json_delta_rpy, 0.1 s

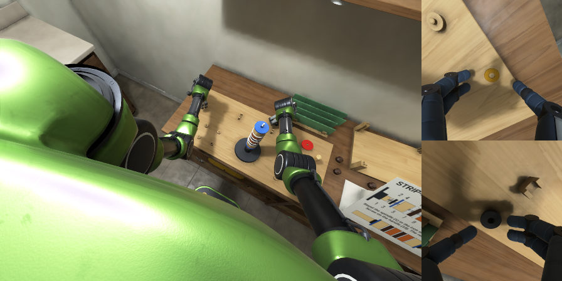R 719 -82 34, 9 9 -99, -71 71 0, 41, tips 0 -30 129, 12 29 130, -12 29 130. L 608 397 50, 0 0 -100, 65 76 0, 67, tips 0 43 146, 12 -41 147, -12 -42 147. Base. Camera 87 31 869, 35 20 -92, 50 -87 0

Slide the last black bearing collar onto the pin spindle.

{"right": {"position": {"x": -0.1, "y": -0.2, "z": -1.4}}}
